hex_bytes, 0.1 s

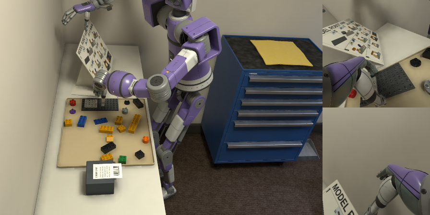R -356 784 1610, -35 92 -19, -82 -39 -42, 96, tips 15 -12 123, 21 106 124, 4 106 125, -13 107 122. L -195 1073 1387, 0 100 -1, 30 -1 -95, 72, tips 15 -4 124, 24 -90 125, 7 -90 125, -10 -40 66. Base. Camera 1990, 7 62 78, 99 -11 0

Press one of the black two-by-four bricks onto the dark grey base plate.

80080080080080080000080080080080080080080080080080080080090781B7F88007FD7A440D800800800800800800800800800800800800800800800
